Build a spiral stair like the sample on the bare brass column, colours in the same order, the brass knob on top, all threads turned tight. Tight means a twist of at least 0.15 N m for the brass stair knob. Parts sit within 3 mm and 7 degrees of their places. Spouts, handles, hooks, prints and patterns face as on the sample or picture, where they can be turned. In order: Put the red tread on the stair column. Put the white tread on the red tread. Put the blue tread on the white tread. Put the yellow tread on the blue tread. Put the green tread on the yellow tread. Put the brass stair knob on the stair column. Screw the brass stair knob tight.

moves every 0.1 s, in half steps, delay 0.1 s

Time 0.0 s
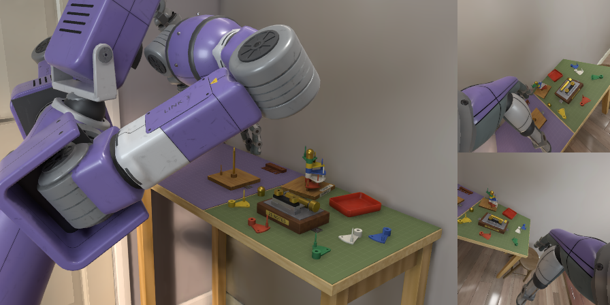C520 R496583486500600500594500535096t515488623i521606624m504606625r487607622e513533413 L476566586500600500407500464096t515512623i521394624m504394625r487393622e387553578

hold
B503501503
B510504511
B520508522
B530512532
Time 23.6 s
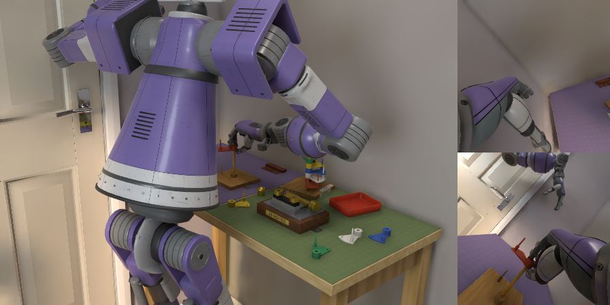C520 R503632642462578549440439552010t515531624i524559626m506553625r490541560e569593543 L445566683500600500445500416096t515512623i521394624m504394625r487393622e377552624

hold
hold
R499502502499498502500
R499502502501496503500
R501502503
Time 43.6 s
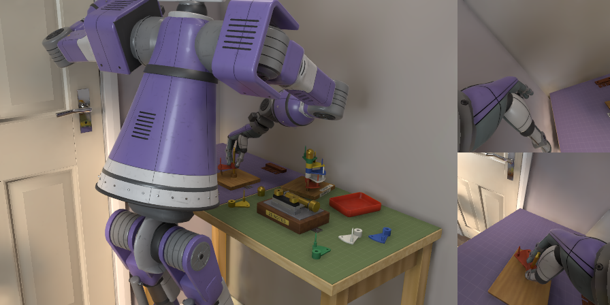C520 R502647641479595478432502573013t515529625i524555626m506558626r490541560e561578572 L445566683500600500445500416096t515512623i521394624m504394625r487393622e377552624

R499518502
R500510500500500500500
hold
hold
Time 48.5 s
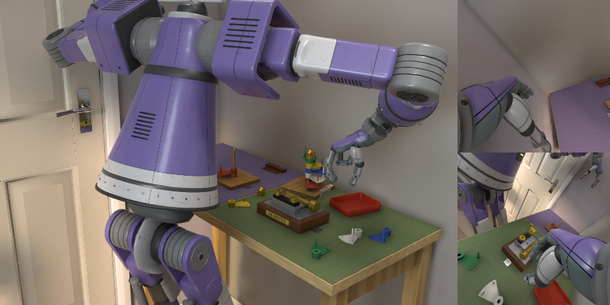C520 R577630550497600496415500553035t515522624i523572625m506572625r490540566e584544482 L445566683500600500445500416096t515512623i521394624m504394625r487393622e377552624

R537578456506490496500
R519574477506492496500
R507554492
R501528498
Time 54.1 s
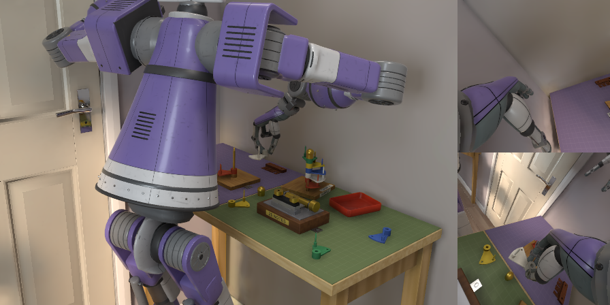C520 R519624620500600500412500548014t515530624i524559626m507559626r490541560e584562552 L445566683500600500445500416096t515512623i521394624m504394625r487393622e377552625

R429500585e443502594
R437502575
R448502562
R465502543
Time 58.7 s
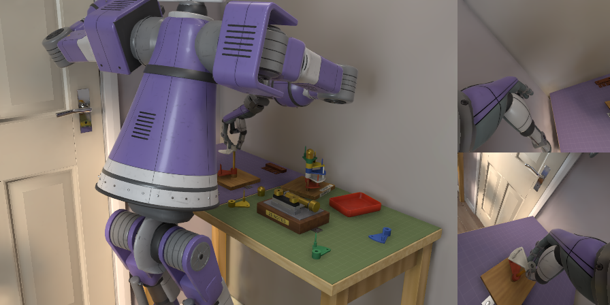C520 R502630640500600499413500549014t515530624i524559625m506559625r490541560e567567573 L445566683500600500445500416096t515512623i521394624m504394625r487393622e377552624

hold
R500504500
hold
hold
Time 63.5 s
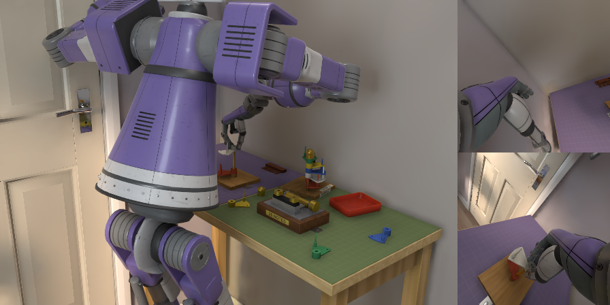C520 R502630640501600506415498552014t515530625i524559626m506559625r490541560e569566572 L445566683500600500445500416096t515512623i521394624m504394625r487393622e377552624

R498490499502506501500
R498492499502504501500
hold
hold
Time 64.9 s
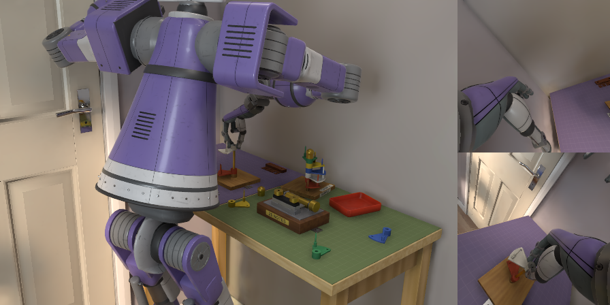C520 R502629640498600503416497554014t515530625i524559626m506559625r490541560e569566571 L445566683500600500445500416096t515512623i521394624m504394625r487393622e377552624

R501502503
R499502502
R497502501
hold
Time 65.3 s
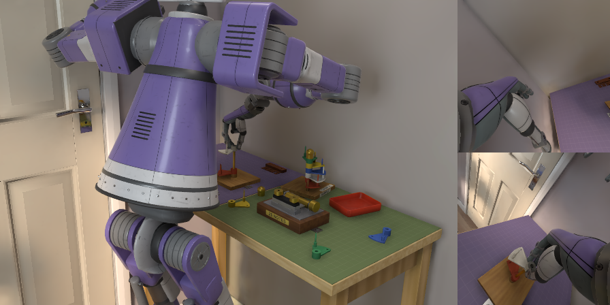C520 R502630640499600503416497554014t515530625i524558626m506559625r490541560e569567571 L445566683500600500445500416096t515512623i521394624m504394625r487393622e377552624

R498502499
R499502497
hold
R502502501
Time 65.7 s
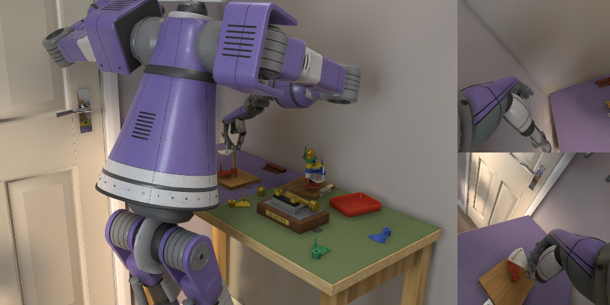C520 R502630640499600503416497554014t515530625i524558626m506559625r490541560e569567571 L445566683500600500445500416096t515512623i521394624m504394625r487393622e377552624

hold
R502504501
hold
R500504500
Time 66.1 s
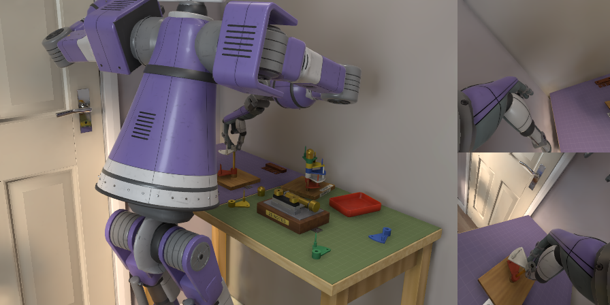C520 R502630640498600503416497554013t515530625i524558626m506559625r490541560e569567571 L445566683500600500445500416096t515512623i521394624m504394625r487393622e377552624

hold
hold
hold
Rt501507498m500498500
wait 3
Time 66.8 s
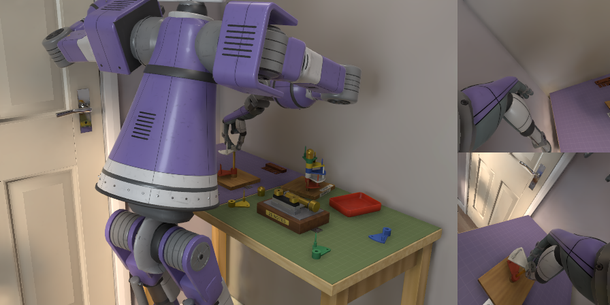C520 R502630640498600503416497554013t515530625i524558626m506560626r490541560e569567571 L445566683500600500445500416096t515512623i521394624m504394625r487393622e377552624

R498500499
R498496499500502500500
R500492500
R500490500
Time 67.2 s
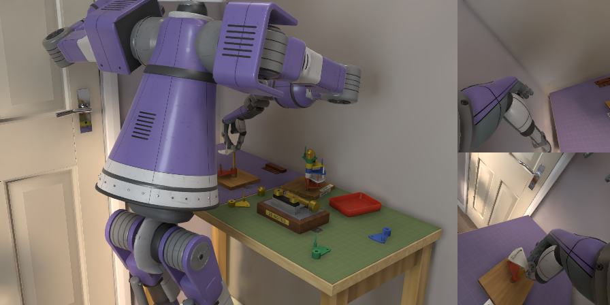C520 R502629640499600503416497555014t515530625i524559626m506560626r490541560e569567571 L445566683500600500445500416096t515512623i521394624m504394625r487393622e377552624

R500494500502500501500
hold
hold
hold
hold
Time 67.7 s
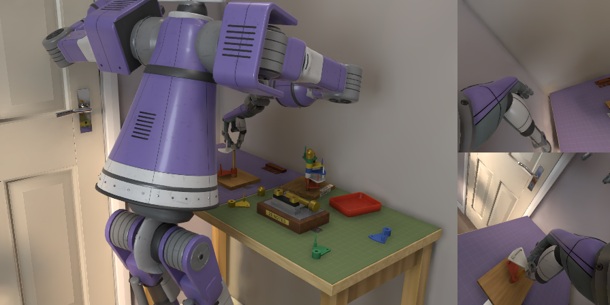C520 R502628640498600504417496555014t515530625i524559626m506560626r490541560e570566571 L445566683500600500445500416096t515512623i521394624m504394625r487393622e377552624

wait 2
R500500500503502499500
R500500500504502499500
R500502500504500501500
R500506500504500501500t502506498m500497498
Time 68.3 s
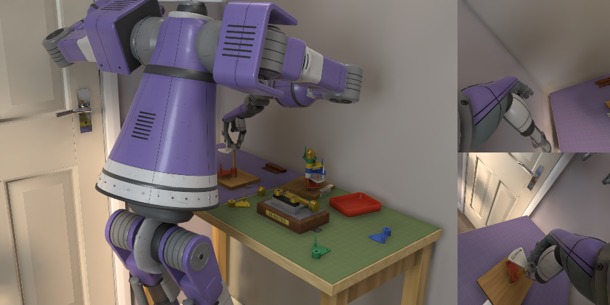C520 R502628640498600506417495555014t515530625i524559626m506560626r490541560e570567570 L445566683500600500445500416096t515512623i521394624m504394625r487393622e377552624

R502506501
R502506501
R500504500
R497502501
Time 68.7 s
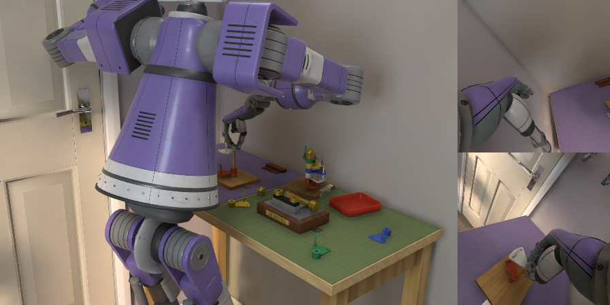C520 R502629640498600507417494555014t516530624i524559626m506559625r490541560e570567570 L445566683500600500445500416096t515512623i521394624m504394625r487393622e377552624

hold
R498502499
R499502497
hold
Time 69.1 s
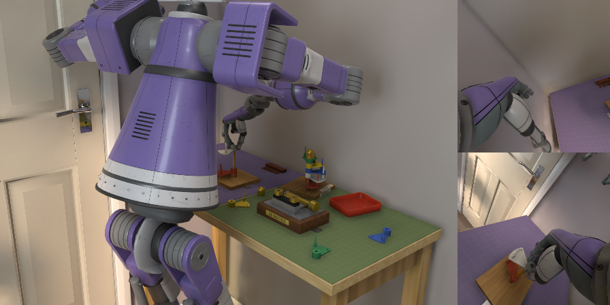C520 R502630640498600507417494555014t516530624i524559626m506559625r490541560e570568570 L445566683500600500445500416096t515512623i521394624m504394625r487393622e377552624

R501502498
R503502499
R502502501
R501504503t500506499
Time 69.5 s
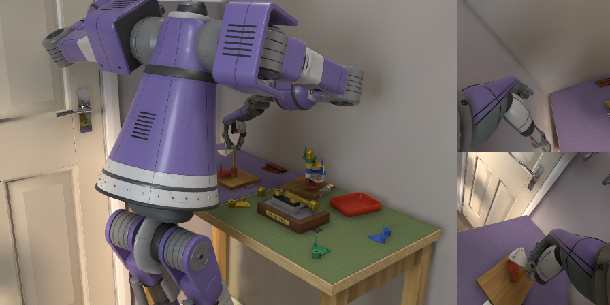C520 R502630640498600507417494555014t516530624i524559626m506559625r490541560e570568569 L445566683500600500445500416096t515512623i521394624m504394625r487393622e377552624

hold
hold
R498504499
hold
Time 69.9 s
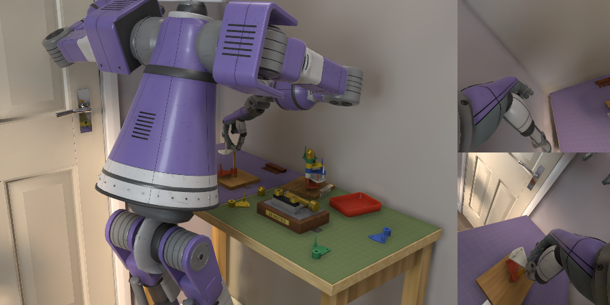C520 R502630640498600507417494555014t516530624i524559626m506559625r490541560e570568570 L445566683500600500445500416096t515512623i521394624m504394625r487393622e377552624

hold
hold
hold
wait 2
R502500501
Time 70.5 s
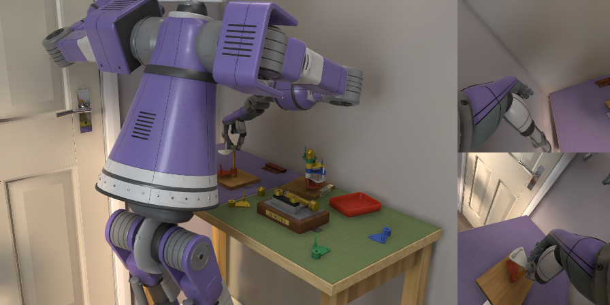C520 R502630640498600507417494555014t516530624i524558626m506559625r490541560e570568570 L445566683500600500445500416096t515512623i521394624m504394625r487393622e377552624

R503496499
R501494498
R500492500
R500494500
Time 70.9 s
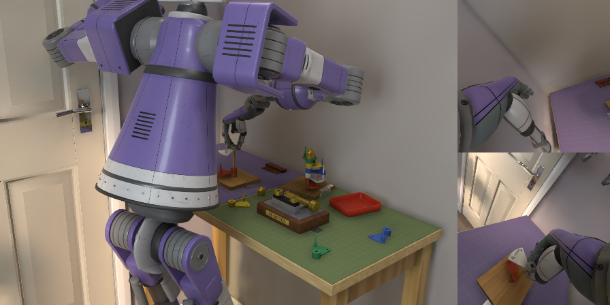C520 R502629640498600507417494556014t516530624i524559626m506559625r490541560e571567569 L445566683500600500445500416096t515512623i521394624m504394625r487393622e377552624

hold
hold
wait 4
R500500500497498501500
R499500502493498502500
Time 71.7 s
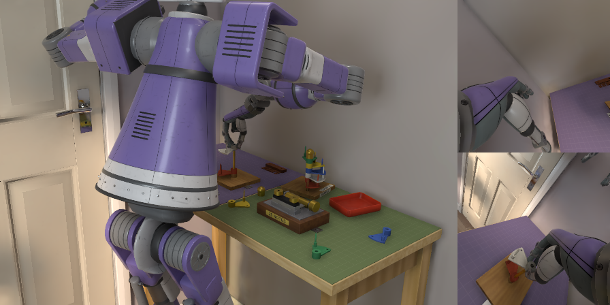C520 R502629640498600507417495555014t516530624i524559626m506559625r490541560e570567570 L445566683500600500445500416096t515512623i521394624m504394625r487393622e377552624

R499502502491496501500e493492513
R501506503491494501500
R501508503
R500510500
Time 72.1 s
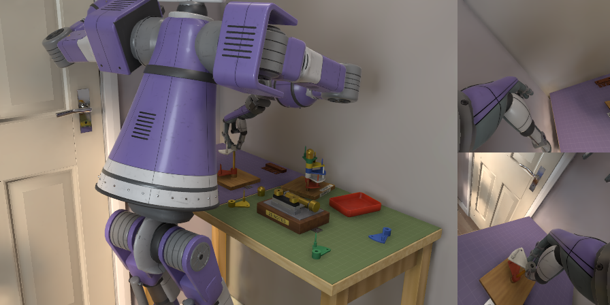C520 R502630640497600501415497553014t516530624i524559626m506559625r490541560e569567572 L445566683500600500445500416096t515512623i521394624m504394625r487393622e377552625

R500508500
hold
hold
hold
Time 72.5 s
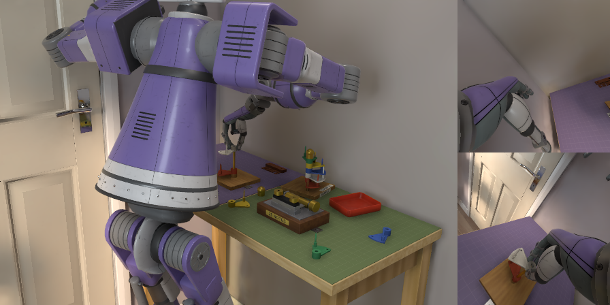C520 R502630640497600501415497553014t516530624i524559626m506559625r490541560e569567572 L445566683500600500445500416096t515512623i521394624m504394625r487393622e377552624

hold
hold
hold
R503500499501500503500
R503496499502500505500
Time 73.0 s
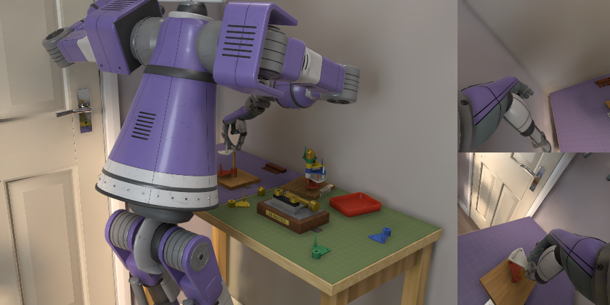C520 R502630640496600502415495553014t516530624i524559626m506559625r490541560e569567571 L445566683500600500445500416096t515512623i521394624m504394625r487393622e377552624

R503494499502500505500
R500492500503502503500
R500494500t499506499m500498500
hold
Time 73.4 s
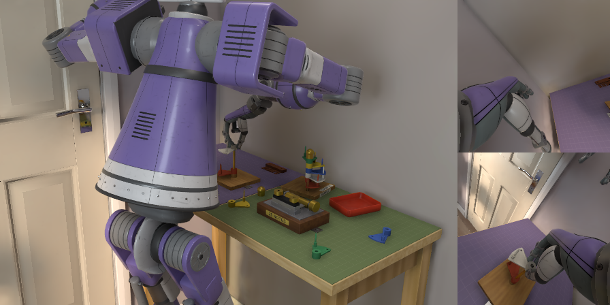C520 R502629640494600503416493553014t515530625i524559626m506560626r490541560e570567570 L445566683500600500445500416096t515512623i521394624m504394625r487393622e377552624

hold
hold
hold
hold
Rt502506498m500496498
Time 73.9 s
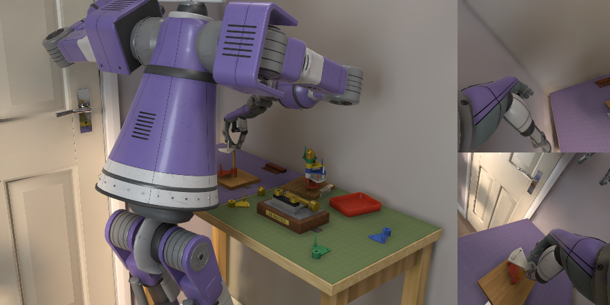C520 R502628640494600503416493553014t514531625i524559626m506560626r490541560e570567570 L445566683500600500445500416096t515512623i521394624m504394625r487393622e377552624

hold
hold
R499500497503508497500
R497502497505516493500
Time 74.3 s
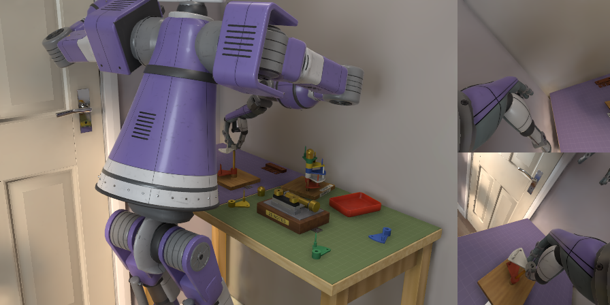C520 R502629640495600504417493555014t515530624i524559626m507559626r490541560e571567570 L445566683500600500445500416096t515512623i521394624m504394625r487393622e377552624

hold
R498500499501504498500
R500502500501500498500
hold
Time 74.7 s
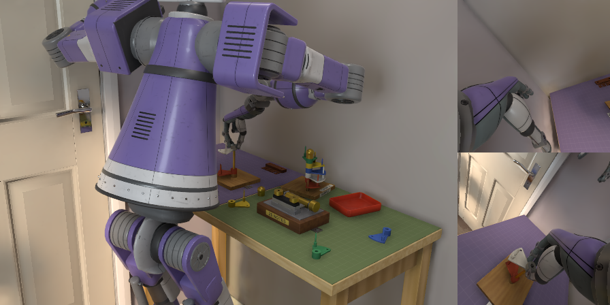C520 R502629640498600506420495559014t515530624i524559626m507559626r490541560e571566570 L445566683500600500445500416096t515512623i521394624m504394625r487393622e377552624

R500504500
R500506500
R500508500
R500506500
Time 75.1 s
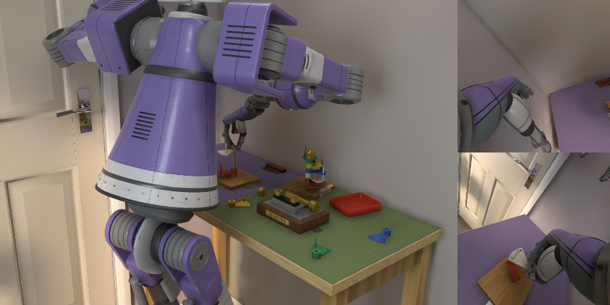C520 R502630640498600506419495559014t515530624i524559626m507559626r490541560e571567570 L445566683500600500445500416096t515512623i521394624m504394625r487393622e377552624

R500504500
hold
hold
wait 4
R500508500
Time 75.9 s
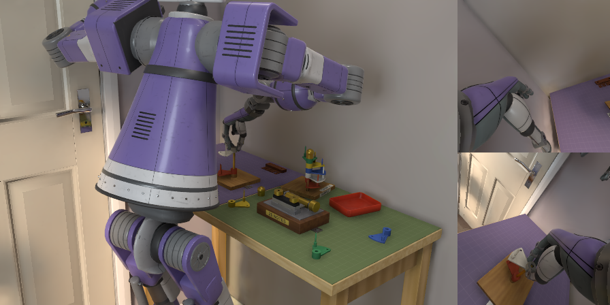C520 R502631640498600506419495559014t515530624i524559626m507559626r490541560e571567570 L445566683500600500445500416096t515512623i521394624m504394625r487393622e377552624

R500516500499498502500
R500528500497494503500
R500538500497492503500
R500538500497494503500
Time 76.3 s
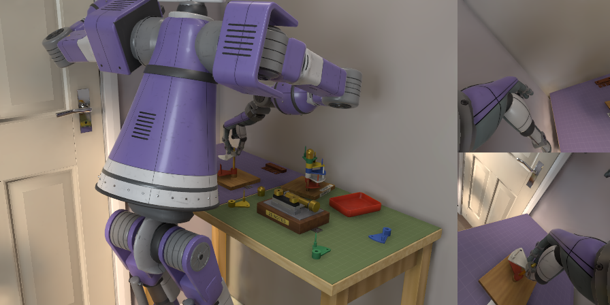C520 R502637640496600504417494556014t515530624i524559626m506559626r490541560e569571570 L445566683500600500445500416096t515512623i521394624m504394625r487393622e377552624

R500530500e490510503
R500528500
R500526500
R500524500
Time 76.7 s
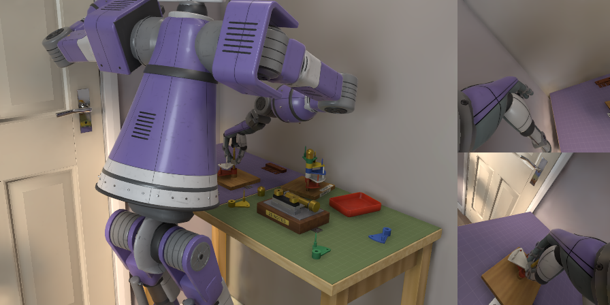C520 R502643640495600503417494555014t515530624i524559626m506559626r490541560e567573570 L445566683500600500445500416096t515512623i521394624m504394625r487393622e377552624

R500518500
R500510500
hold
hold
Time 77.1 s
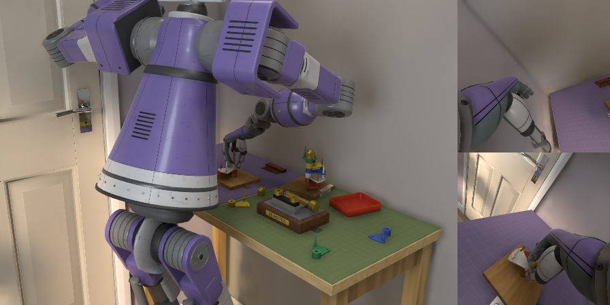C520 R502645640495600503417494555014t515530624i524559626m506559626r490541560e566575570 L445566683500600500445500416096t515512623i521394624m504394625r487393622e377552624

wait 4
Rt501503500i500498500m500499500
Rt501500500i500499500m500499500
Rt500499500i500501500m500501500
Rt500499500i500502500m500502500
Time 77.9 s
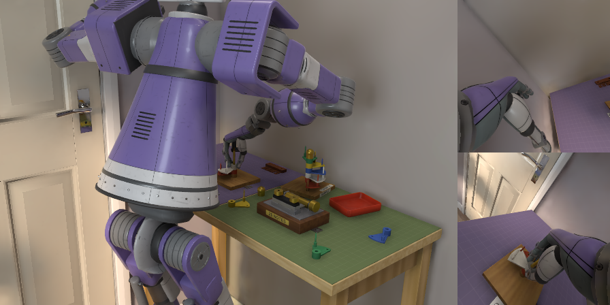C520 R502645640495600503417494555016t516529625i524559626m507560626r490541560e566575570 L445566683500600500445500416096t515512623i521394624m504394625r487393622e377552624

Rt500498500i500503500m500503500
Rt500497500i500503500m500503500
Rt500492499i500511499m500509499r500499502
Ri500511499m500510499r500499504
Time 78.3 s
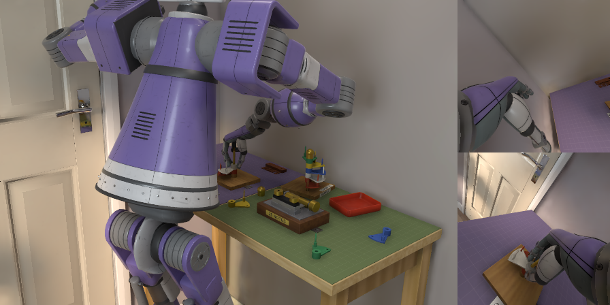C520 R502645640495600503417494555028t515524624i524566626m507567625r490541561e566575570 L445566683500600500445500416096t515512623i521394624m504394625r487393622e377552624

Rt500496500r500499504
Ri500503500m500503500r500500503
Rr500500502
hold
Rr500500501
hold
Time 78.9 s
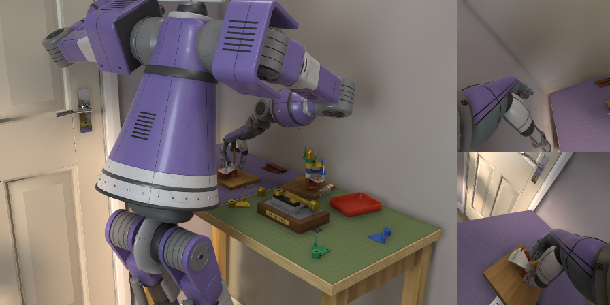C520 R502645640495600503417494555036t515521624i524572625m507572625r490540566e566575570 L445566683500600500445500416096t515512623i521394624m504394625r487393622e377552624

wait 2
R499492502499498497500
R499478502494498492500
R497452501494500492500
R497422501
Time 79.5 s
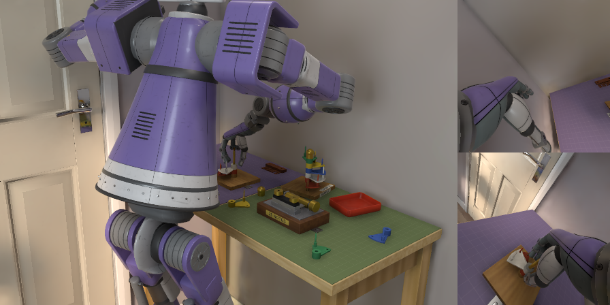C520 R502638640499600501416499555036t515521624i524572625m507572625r490540566e566571572 L445566683500600500445500416096t515512623i521394624m504394625r487393622e377552624

R515412486499502497500e534446493
R544428461498504499500e555450465
R569454438e569466433
R583480422499504502500e568480410
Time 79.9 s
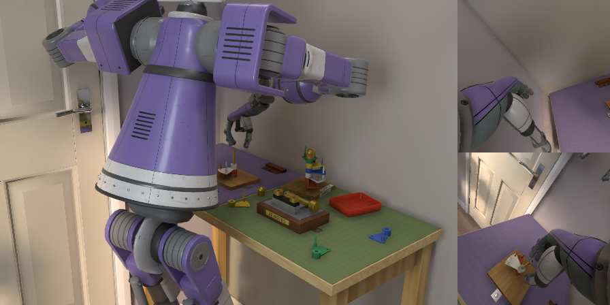C520 R512624630500600500418500557035t515521624i524572626m507572625r490540566e577561564 L445566683500600500445500416096t515512623i521394624m504394625r487393622e377552625

R587496417500506500500
R588502415498506499500
R592504414497506501500
R589500417499506502500
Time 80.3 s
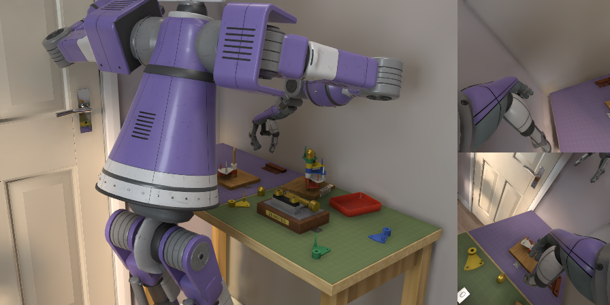C520 R532624612500600501421499561035t515521624i524572626m507572625r490540566e589558541 L445566683500600500445500416096t515512623i521394624m504394625r487393622e377552624

R592500416498506499500e526478386
R590502415498506499500e516474389
R589502417498506499500e506476389
R590500415498506499500e497476390
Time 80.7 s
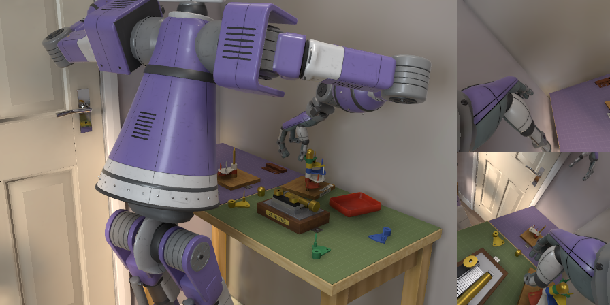C520 R552624593500600500424500565035t515521624i524572626m507572625r490540566e593554516 L445566683500600500445500416096t515512623i521394624m504394625r487393622e377552624

R592500414500506500500e490472399
R592502414498506499500
R591500418498506499500
R589500417500506500500
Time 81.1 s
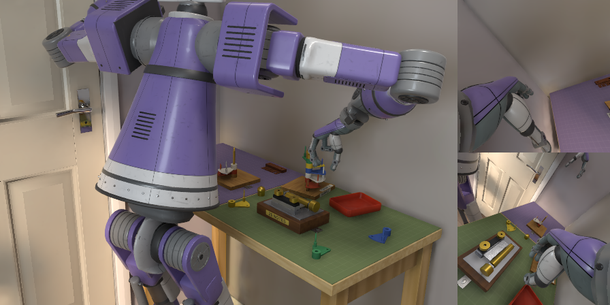C520 R572624574500600500427500568035t515521624i524572625m507572625r490540566e589548494 L445566683500600500445500416096t515512623i521394624m504394625r487393622e377552624

R589502417500506500500
R590502415498506499500
R589514417498506499500
R583532423500508500500
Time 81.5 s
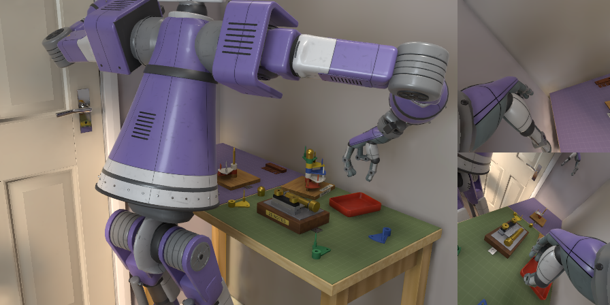C520 R589625558500600500430499572035t515521624i524572625m507572625r490540566e584544483 L445566683500600500445500416096t515512623i521394624m504394625r487393622e377552624

R570556436500508500500
R547578457498506499500
R525578477498504499500
R509556493499504497500
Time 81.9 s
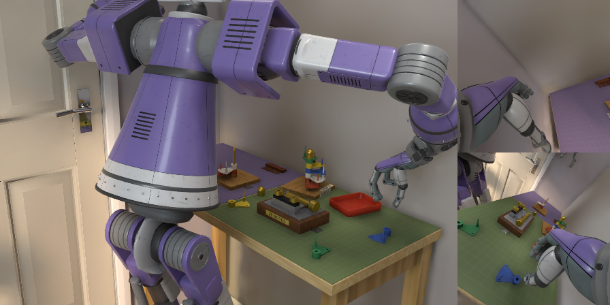C520 R600640548499600500434499575035t515521624i524572625m507572625r490540566e586547485 L445566683500600500445500416096t515512623i521394624m504394625r487393622e377552624

R501532498
hold
hold
hold
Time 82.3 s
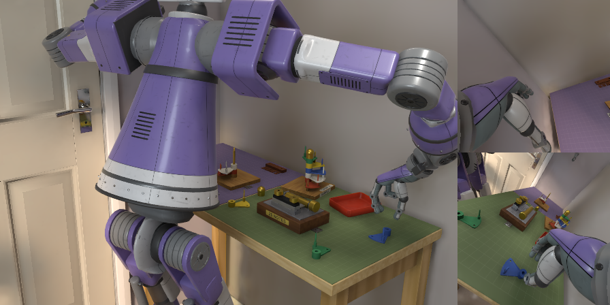C520 R600644548500600500435500576035t515521624i524572626m507572625r490540566e586548486 L445566683500600500445500416096t515512623i521394624m504394625r487393622e377552624

hold
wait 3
R502512501
R502526501
R502540501
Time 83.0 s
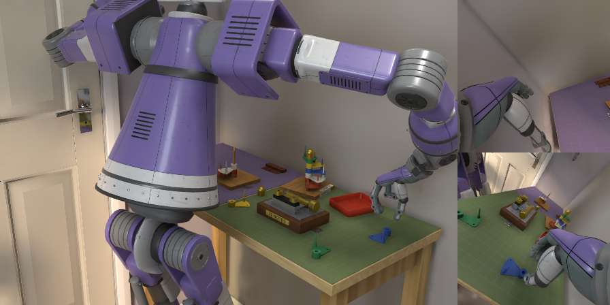C520 R600647548500600500435500576035t515521624i524572625m507572625r490540566e587550488 L445566683500600500445500416096t515512623i521394624m504394625r487393622e377552624

R502548501
R500542500
R500530500e506512519
R500514500
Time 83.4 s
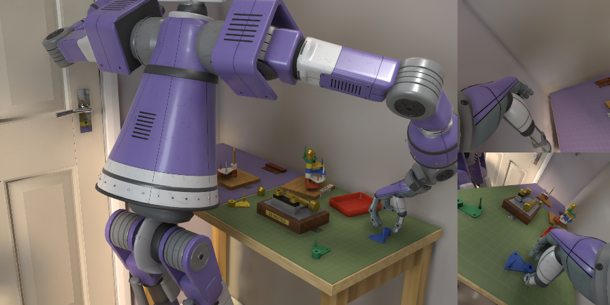C520 R600655548500600500435500576035t515521624i524572626m507572625r490540566e588554493 L445566683500600500445500416096t515512623i521394624m504394625r487393622e377552624

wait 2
R500500500
Rt500503500i500497500m500498500
Rt500505500i500495500m500495500
Rt500505500i500494500
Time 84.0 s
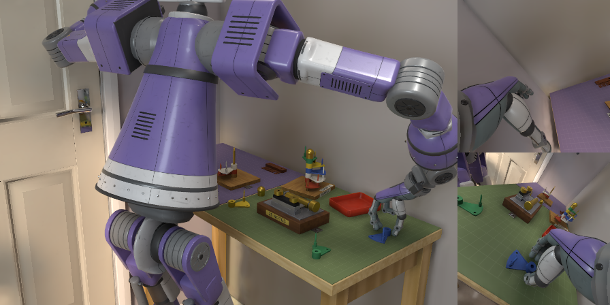C520 R600656548500600500435500576031t516524624i524569626m507570625r490540566e588554493 L445566683500600500445500416096t515512623i521394624m504394625r487393622e377552624

Rt499505500i500494500m500495500
Rt499504500i500494500m500495500
Rt500504500i500494500m500495500
Rt500504500i500494500m500495500
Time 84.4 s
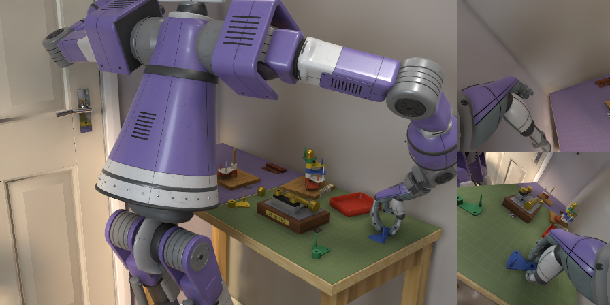C520 R600656548500600500435500576017t515529624i524561626m507563625r490540566e588554493 L445566683500600500445500416096t515512623i521394624m504394625r487393622e377552624

Rt500504500i500494500m500495500
Rt500500499i500494500m500495500
Rt500501500i499498500m500499500
Rt501507498i499497498m500499499r500500499
